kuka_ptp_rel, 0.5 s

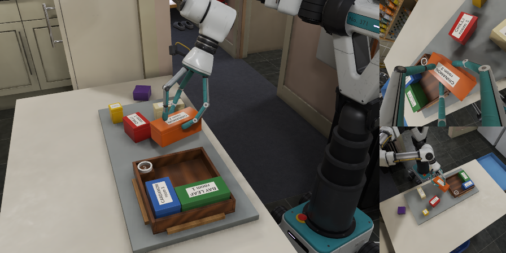R joints 108 58 -99 120 -110 71 59, 570 -170 127, 52 7 -85, -84 -11 -53, 54, tips 0 -28 198, 33 16 199, -33 15 199. Torso joints 293. Base. Camera 920 570 645, -40 -73 -55, -88 48 -1

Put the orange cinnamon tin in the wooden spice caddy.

PTP_REL {A1 -1.04, A2 1.68, A3 0.45, A4 -4.18, A5 10.49, A6 -8.40, A7 -26.49}
GRIP(39.3)
SET_torso({t1 -1.9})
